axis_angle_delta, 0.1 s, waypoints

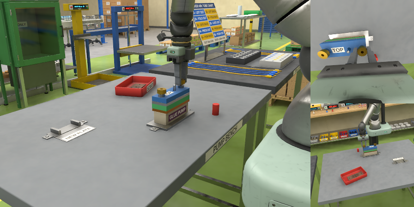R 500 -239 127, 0 0 -100, -2 -100 0, 28. Base. Camera 6 637 383, 54 -78 -32, -83 -56 -1

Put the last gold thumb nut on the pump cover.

position: 0.0 0.0 -0.1; rotation: 0.00 0.00 1.00 2.5; gripper: 3.8
base: 0.0 0.0 0.0
